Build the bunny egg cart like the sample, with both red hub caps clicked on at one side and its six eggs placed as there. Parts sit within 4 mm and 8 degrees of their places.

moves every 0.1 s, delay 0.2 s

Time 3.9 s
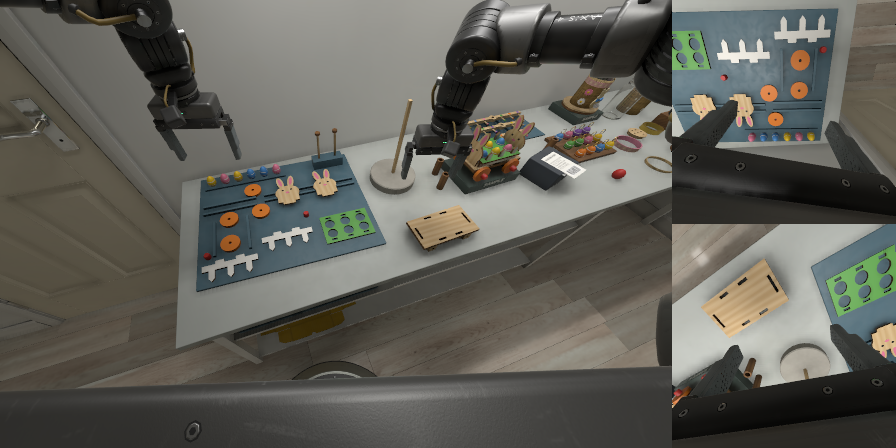C554 R558613367500600500400500497110e597525324 L431593361500600500400500497110e399509310

hold
B502500495
B506500482
R501500500 L501500501 B512500464
B518499448
R504502501 B522499436
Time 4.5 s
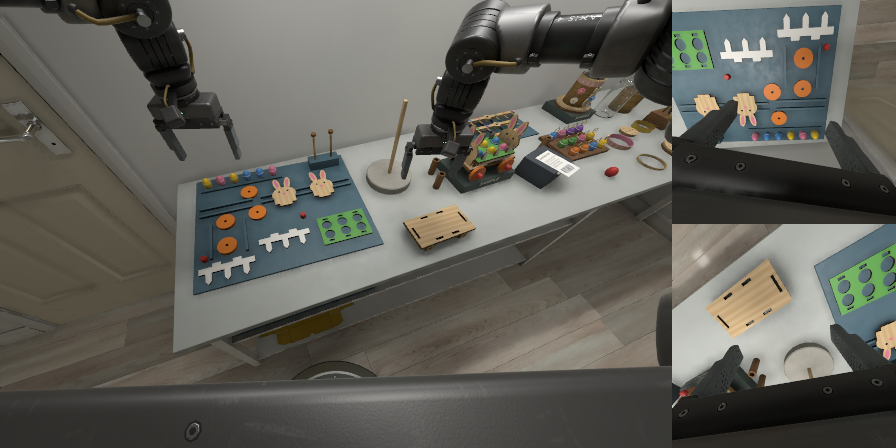C554 R558612368500600500400500497110e598525325 L432593362500600500400500497110e399509311

L504500502 B525498429
B524498430
B523499435
R500499499 B518499448
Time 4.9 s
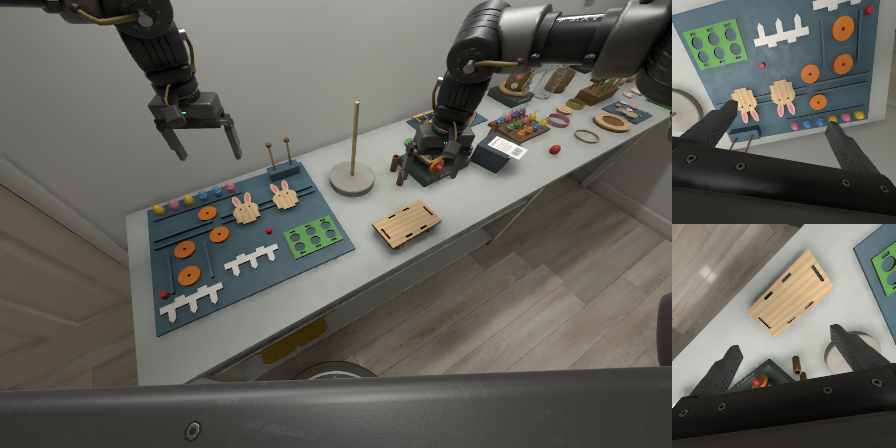C554 R558613367500600500400500497110e598525323 L432593361500600500400500497110e399509310

L498500498 B514499461
R498499499 L497500498 B508500477
R498499499
R497499499 L497499498
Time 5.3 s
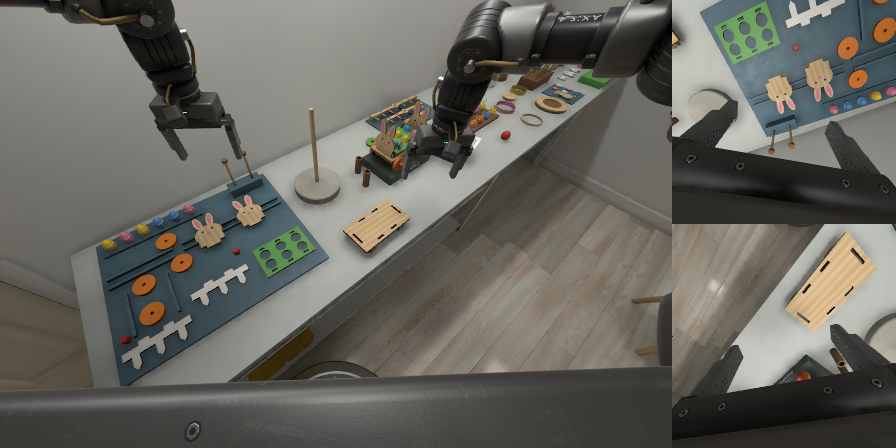C554 R558613367500600500400500497110e597525323 L432593361500600500400500497110e399509310

hold
hold
hold
R501501501500498500500
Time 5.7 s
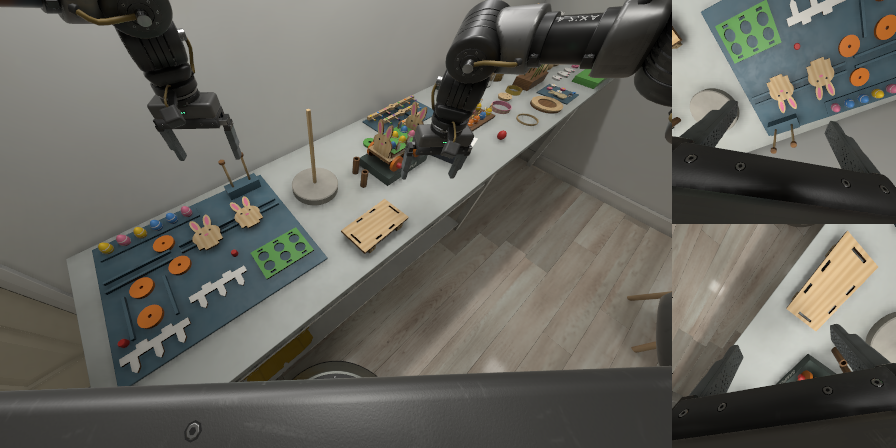C554 R558612367500600500400500497110e598525324 L431593361500600500400500497110e399509311

R498502500500488500500
R495504498500477500500
R493506498500467500500
R492508498500461500500
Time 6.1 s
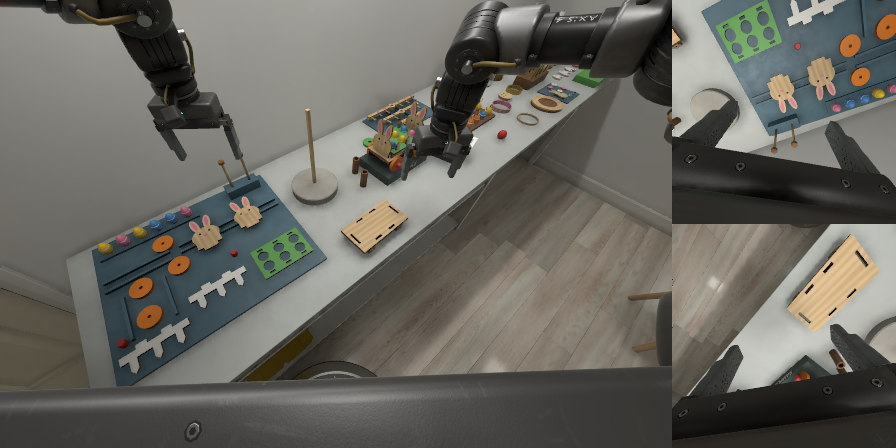C554 R557613367500600500402500482110e597525324 L431593361500600500400500497110e399509310

R493509499500458500500e491496502
R493509499500458500500e491494501
R493507499500458500500
R492508498500458500500
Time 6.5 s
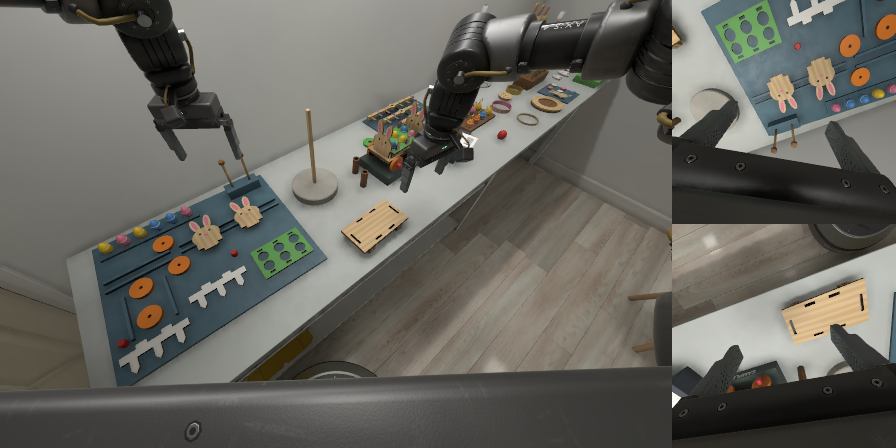C554 R554617367500600500424500435110e593524325 L431593361500600500400500497110e398509310

R492508498500458500500
R492509498500458500500e495505503
R492508499500458500500
R493509498500458500500
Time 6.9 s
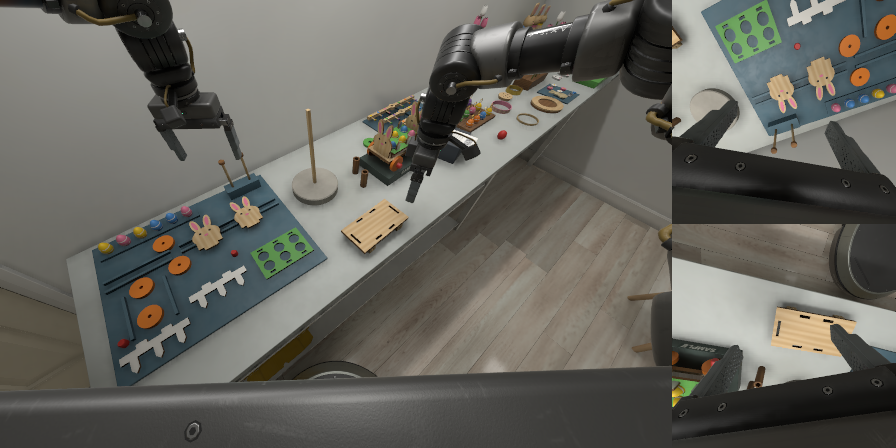C554 R551620366500600500471500404110e590524326 L431593361500600500400500497110e399509310

R492508499500457500500e496506503
R493508498500457500500
R492508499500458501500
R493509498500458500500e495503502 L500500500
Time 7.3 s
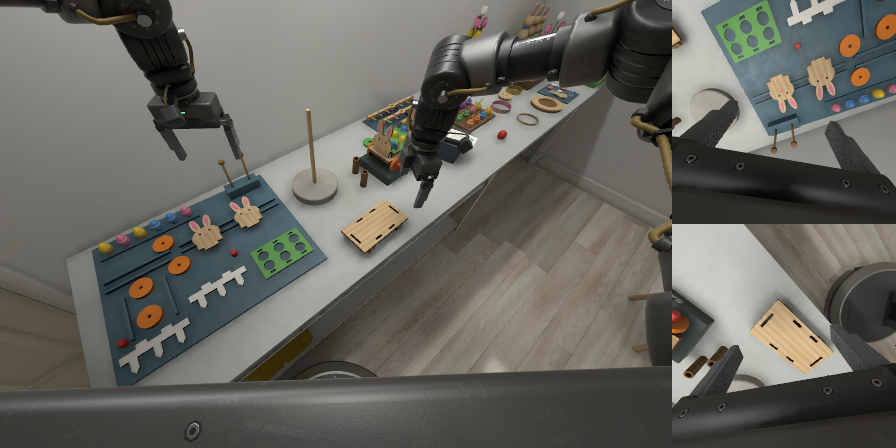C554 R548623366500600500527500404110e589527327 L431593361500600500400500497110e399509310

R492508498500458500500e495506503
R493508498500458500500
R492508499500458500500e495507503
R493509498500458500500e495507503
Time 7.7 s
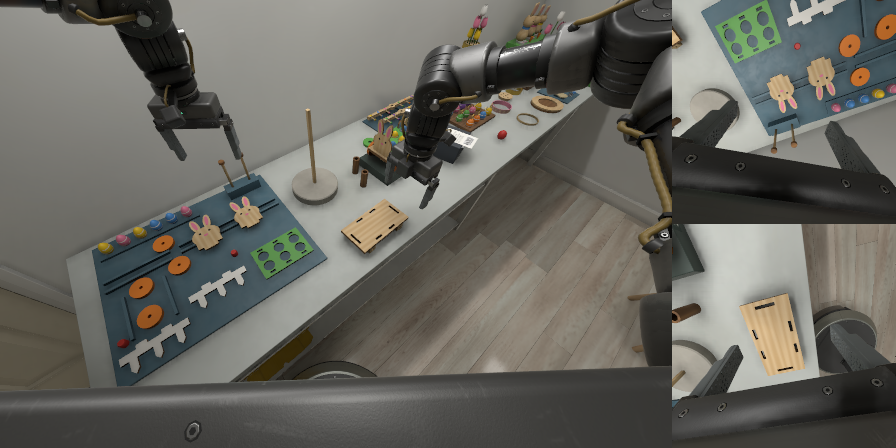C554 R545626365500600500574500433110e586528328 L431593361500600500400500497110e399509310

R492509498500458500500
R492508499500458501500e495504502
R492508499500458500500e495505502
R493508498500458500500
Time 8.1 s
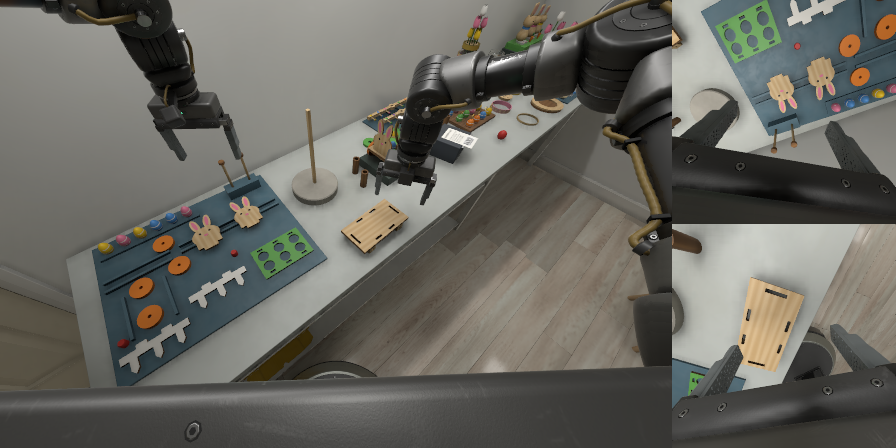C554 R542630364500600500599500483110e583530329 L431593361500600500400500497110e399509310

R492508498500458500500e494507503
R492508498500458500500e495505502
R493509498500458500500e494504502
R493508499500458501500e495506502
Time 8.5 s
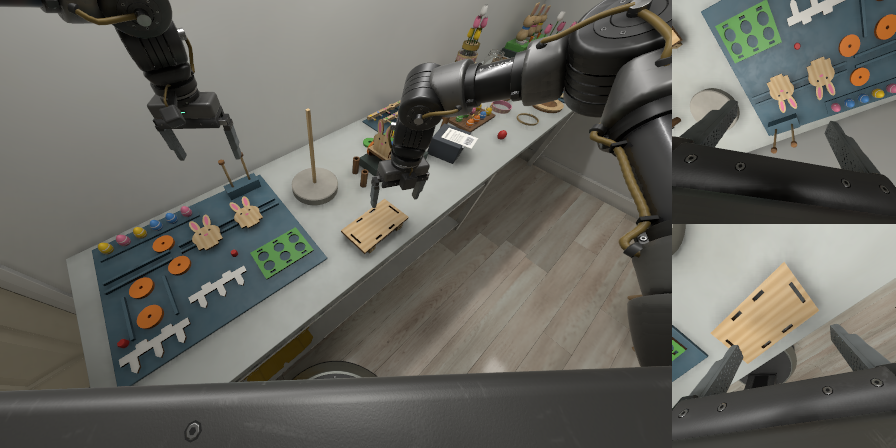C554 R539633364500600500592500538110e581533330 L431593361500600500400500497110e399509310

R493508499500458500500e495506502
R492508499500458500500e496507502
R492509498500457500500e495506502
R492509498500458500500e493505502
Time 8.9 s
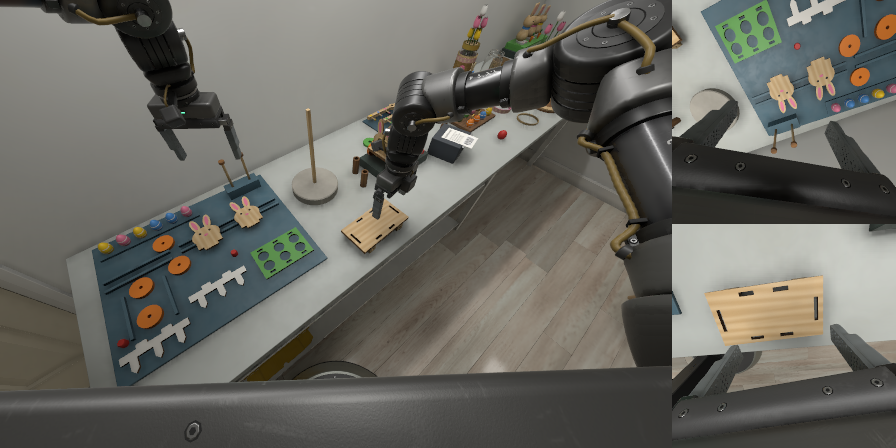C554 R537636363500600500557500582110e579535331 L431593361500600500400500497110e399509310

R492508499500458500500e494507502
R492508499500458500500e493507502
R493508498500458500500
R493508498500458500500e495504501
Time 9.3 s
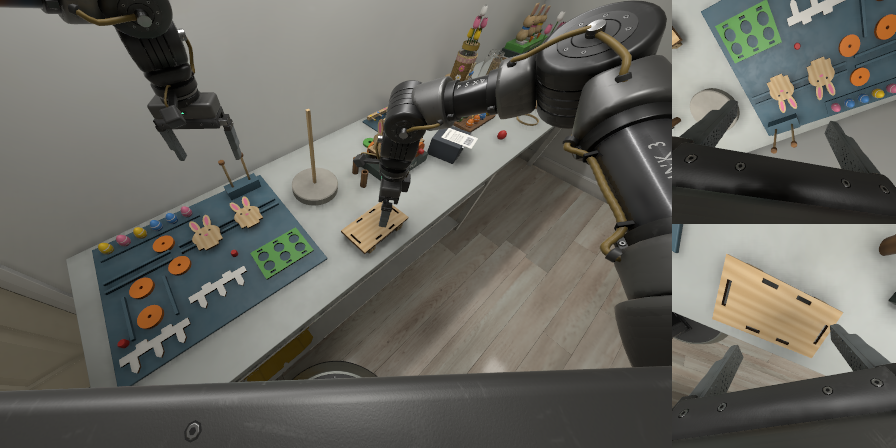C554 R534640363500600500505500600110e576538332 L431593361500600500400500497110e399509310

R493508498500458500500e495504501
R492509498500460501500
R494512499500468500500
R496515499500477500500
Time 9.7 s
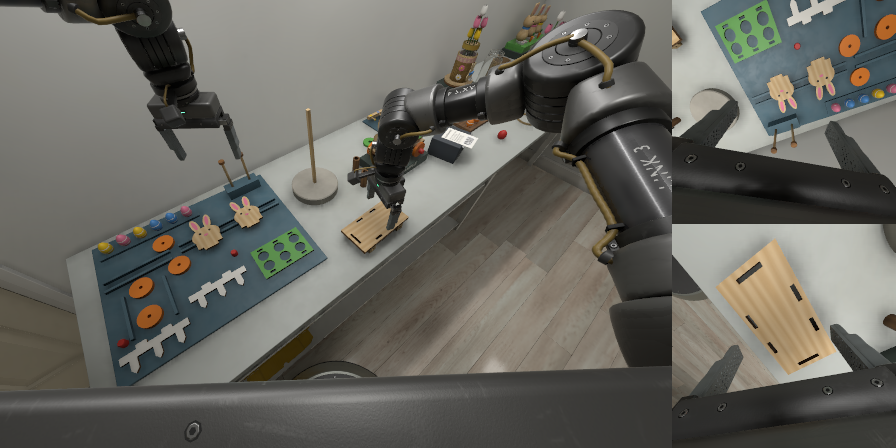C554 R531643362500600500451500587110e573539332 L431593361500600500400500497110e399509310

R498512499500487500500
hold
hold
hold
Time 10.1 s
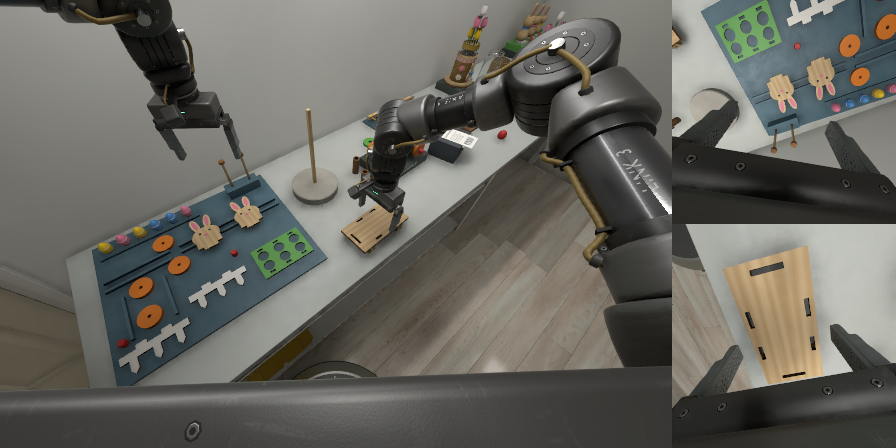C554 R530647362500600500433500574110e571541333 L431593361500600500400500497110e399509310

R501514500
R502527500
R502534499
R501527500
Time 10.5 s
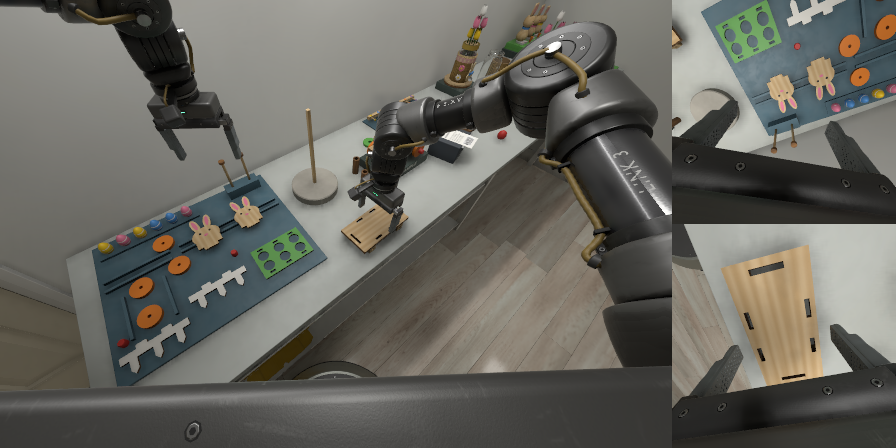C554 R530652362500600500434500575110e570544333 L431593361500600500400500497110e399509310

R501517500
hold
hold
hold
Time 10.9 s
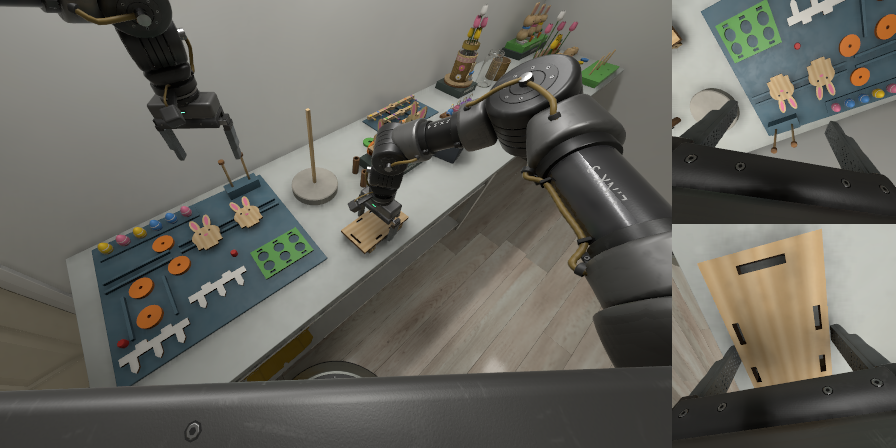C554 R530659362500600500434500575110e569550334 L431593361500600500400500497110e399509310

hold
R500500500500500500460
R500500500500500500460
R500500499500500500460
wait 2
R500499500500500500460
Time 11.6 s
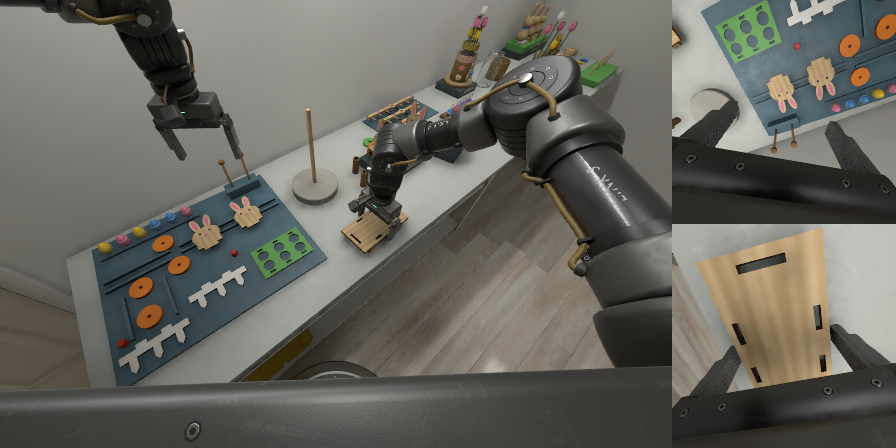C554 R530659362500600500434500575108e569550334 L431593361500600500400500497110e399509310

R500499500500500500490
R500499500500500500490
R500499500500500500490
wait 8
R500497500 L500498500
R500492500e499492500 L500493500e500492500
R500484500e499484500 L500484499e500484500
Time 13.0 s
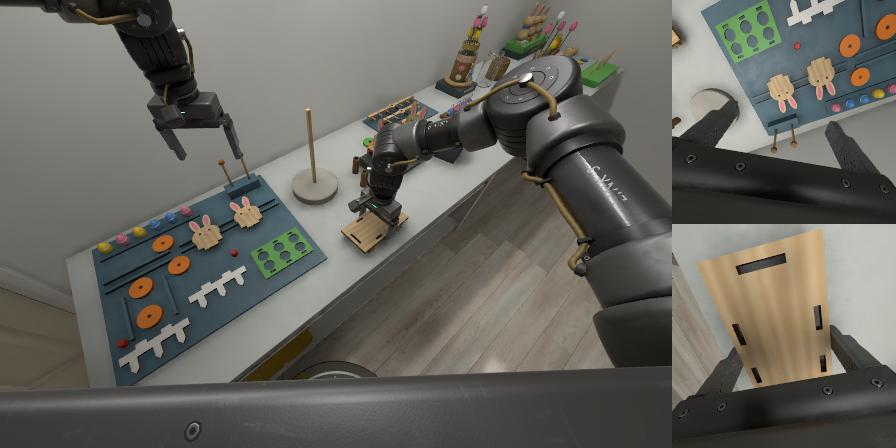C554 R530659362500600500434500575099e569550334 L431593361500600500400500497110e399509310

R500476499e500476500 L500476499e500477500
R500470499e501472500 L500470499e500474499
R500469499e501471500 L500471499e501473499
R500473500e500475500 L500474499e500475500
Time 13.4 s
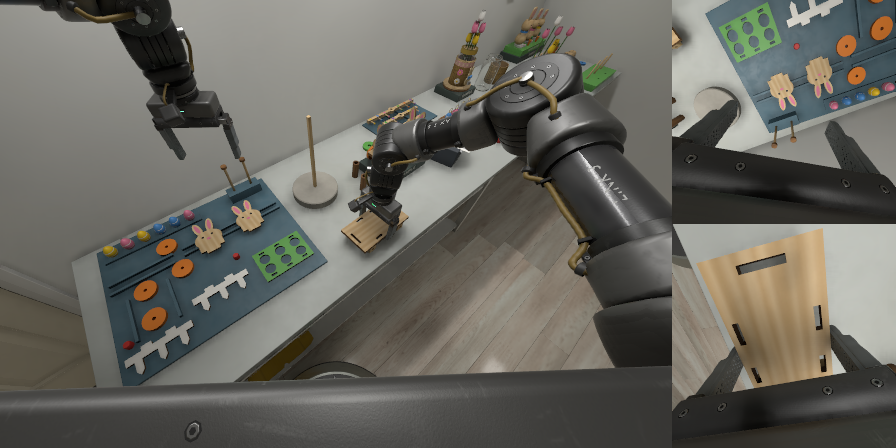C554 R530658362500600500434500575099e569549334 L431592361500600500400500497110e399509310

R500476500e500477500 L500477500e500477500
R500476500e500477500 L500477500e500477500
R500477499e500477500 L500477500e500477500
R500477499e500477500 L500477499e500477500
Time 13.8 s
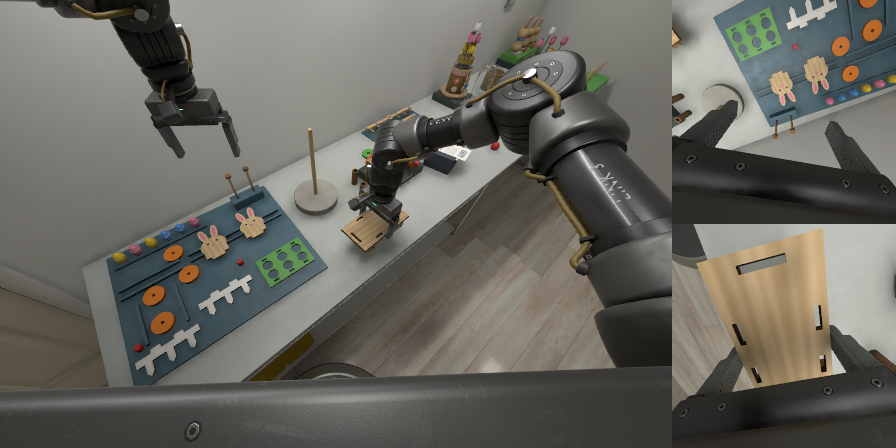C554 R530657362500600500434500575099e570548333 L431591361500600500400500497110e399508310

R500479500e499479500 L500479499e500479501
R500483500e498482500 L500483500e499481502
R500491500 Le499489502
hold
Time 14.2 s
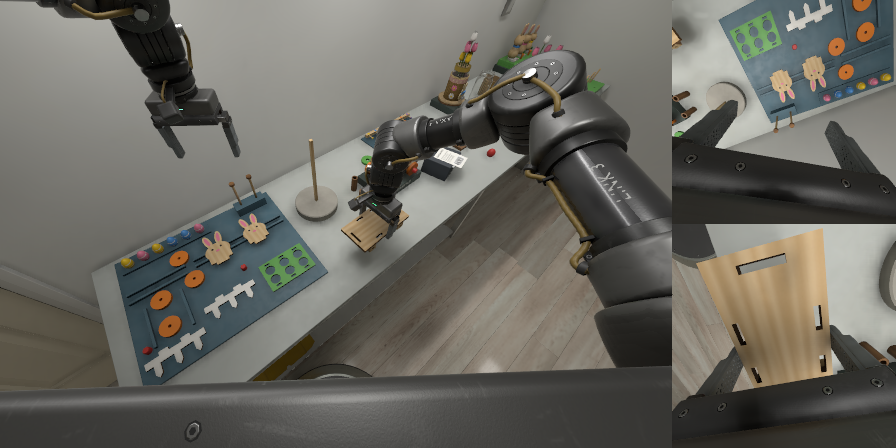C554 R530658362500600500434500575099e569549334 L431592361500600500400500497110e399509310

hold
hold
hold
hold
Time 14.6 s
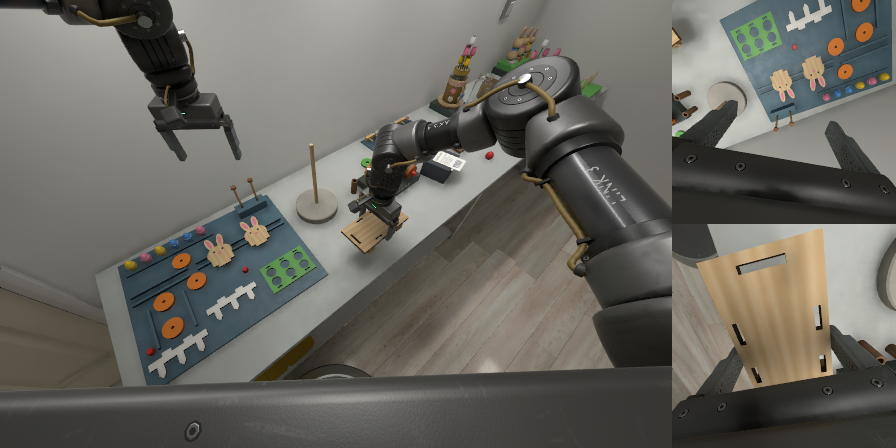C554 R530660361500600500434500575099e569550333 L431593361500600500400500497110e399510310

R497499498498512503500 L490513490500509500460
R495499496496523506500 L479529481500519500460
R493500494494534508500 L469545473500528500460
R490500493493537509500 L465549470500532500469
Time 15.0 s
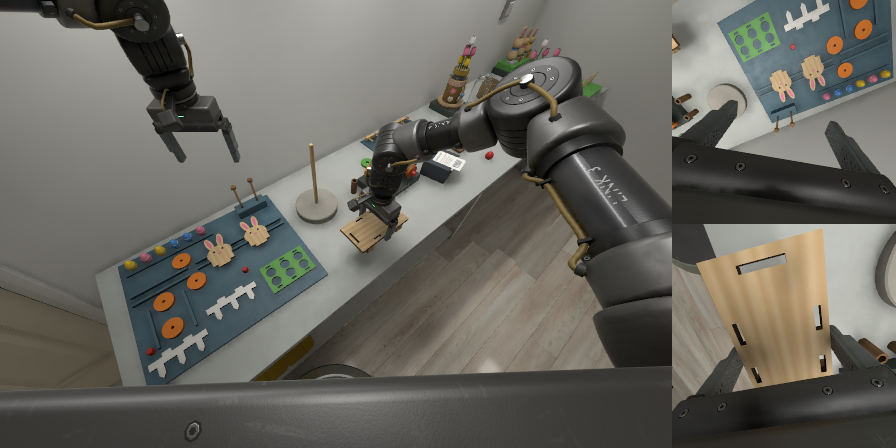C554 R529660361496600498445500583099e571551334 L428598358500600500400500508096e393512309

R490500493492540510500 L464552468500534500500e458532486
R491500494492541511500 L464552467500534500500e457538484
R491499495492540511500 L465551468500534500500e458542482
R491500495491540510500 L464551468500534500500e461540479
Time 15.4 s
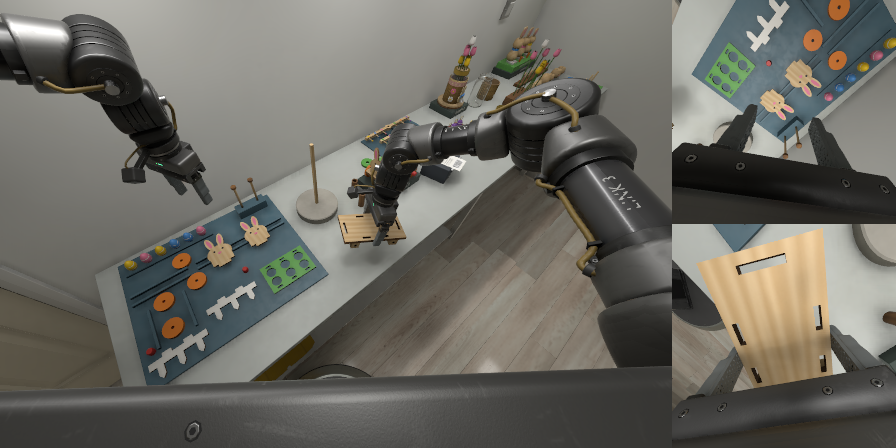C554 R526660359481598494494505600099e582558332 L414618346500600500413500550065e378523304

R490499494488539509500 L463552468500534500500e464542477
R490500494485538509500 L463552468500534500500e465544473
R490499493482537509500 L463552468500534500500e470544472
R491500493480537509500 L463552467500534500500e473543469
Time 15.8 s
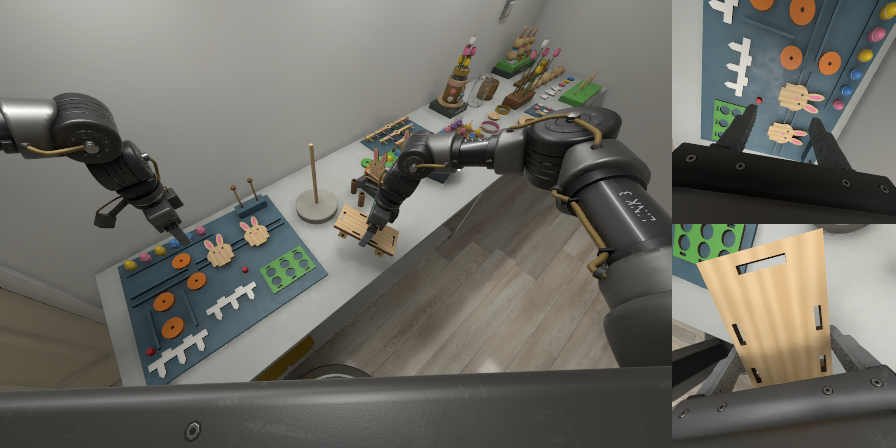C554 R522660357466594493543522588099e591566329 L401638334500600500443500582065e364540295

R492499494480536509500 L464551468500534500500
R492499494480536509500e512515494 L465551468500534500500e479534468
R491498495480536508500e517521487 L465551469501534500500
R491499494479536508500 L465550469501532500500
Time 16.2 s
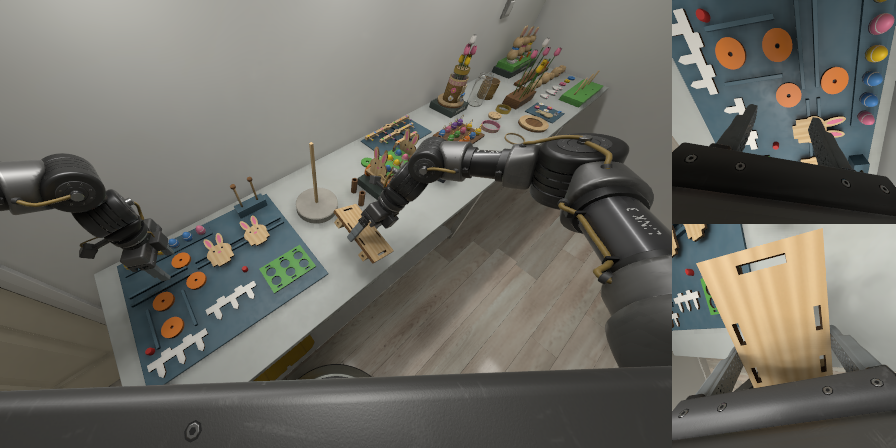C554 R519659354451586490573548549099e598574326 L386658322500600499486501599065e354554283

R491500493476534508500 L472545476501526500500e491526478
R492498495473532508500 L482534485500517500500e496518488
R492499494471530508500 L492521493500508501500
R492500494470529508500 L497509497500503501500
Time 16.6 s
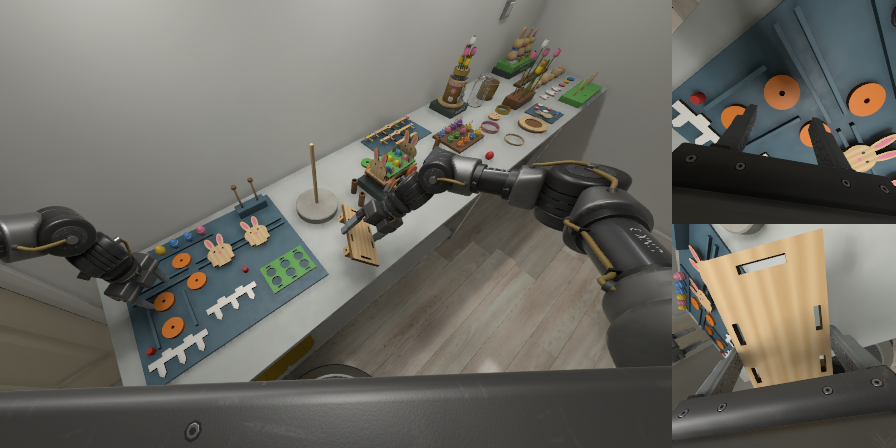C554 R515659352438577490578562495099e603584321 L376676313501600500520500598065e350565275

R492498494470529508500
R492498494469529507500
R491498494469528507500
R491498495468526507500
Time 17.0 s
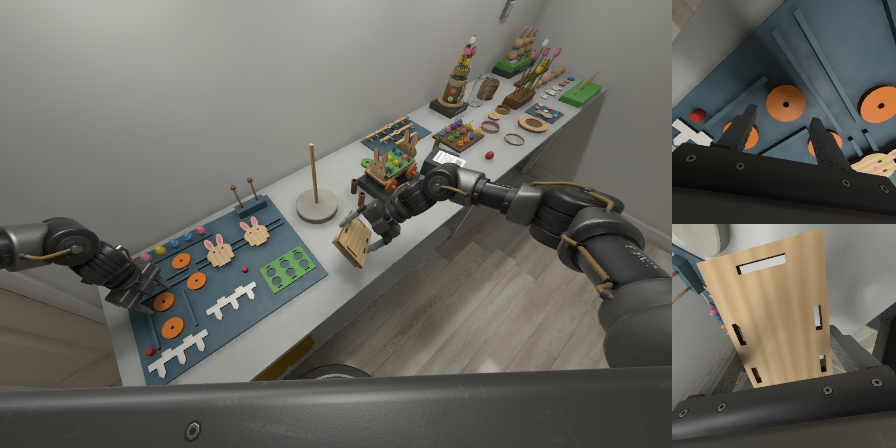C554 R512659350426566488559556442099e605593315 L375678312500600500523500597065e350565275

R492498495466524507500
R492498494464521507500
R492498493463519507500
R492498494463519507500
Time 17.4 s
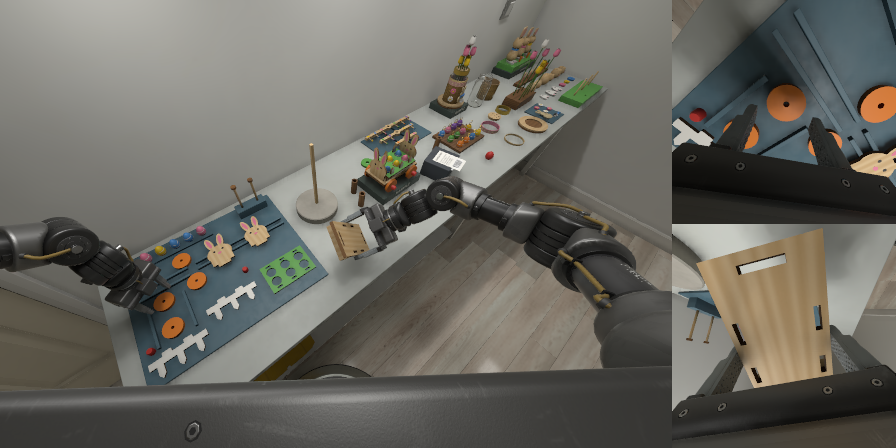C554 R509659348416553487530525408099e605601310 L375678312500600500523500597065e350565275

R492498494462519506500
R492498495463518507500
R492498495462517507500
R493498495462516507500
